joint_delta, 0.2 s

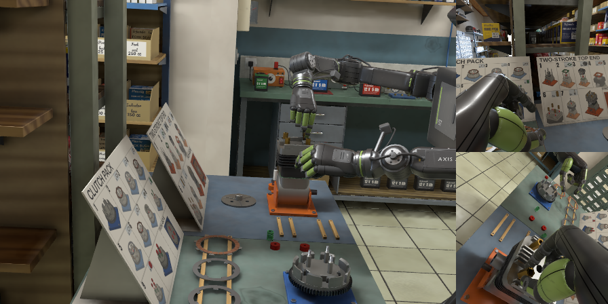R joints 93 30 -83 84 114 -69 -40, 499 -35 223, 1 -1 -100, -3 100 -1, 2, tips 15 34 124, 16 57 125, 6 44 69, -10 40 61, -21 40 55. L joints 54 83 -66 110 47 -3 74, 539 304 216, 46 -63 -63, -86 -15 -49, 15, tips 15 -26 124, 15 -68 125, 6 -43 74, -10 -40 66, -21 -39 60. Torso joints 460. Base. Camera 734 1590 611, 0 -96 -27, -100 -1 5

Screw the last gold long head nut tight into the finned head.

R542547444617371614811499t503515494i503483493m500500497r500500498l500501498 L499500501500500500500501t500500500i500500500m500500500r500500500l500500499 B500500500
